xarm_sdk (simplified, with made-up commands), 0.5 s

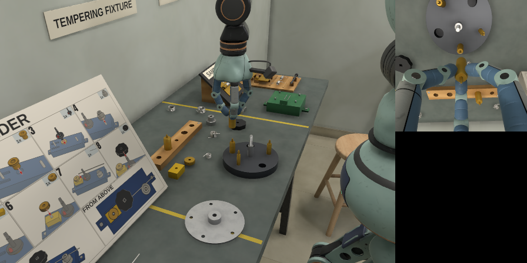R 346 87 991, 1 -1 -100, 55 84 0, 13, tips 0 -15 146, 13 7 146, -11 7 146. Base. Camera 78 790 1357, 40 -77 -49, -90 -44 -4
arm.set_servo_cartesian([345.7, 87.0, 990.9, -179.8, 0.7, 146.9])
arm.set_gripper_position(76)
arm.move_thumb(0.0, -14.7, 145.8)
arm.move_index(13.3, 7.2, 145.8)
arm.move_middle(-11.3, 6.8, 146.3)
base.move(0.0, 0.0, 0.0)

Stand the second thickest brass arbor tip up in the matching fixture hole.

arm.set_servo_cartesian([255.7, 112.6, 940.0, -179.9, -0.1, 145.1])
arm.set_gripper_position(3)
arm.move_thumb(0.0, -5.6, 141.4)
arm.move_index(1.4, 0.9, 139.4)
arm.move_middle(1.4, -0.7, 139.0)
base.move(-0.1, 0.0, 0.0)
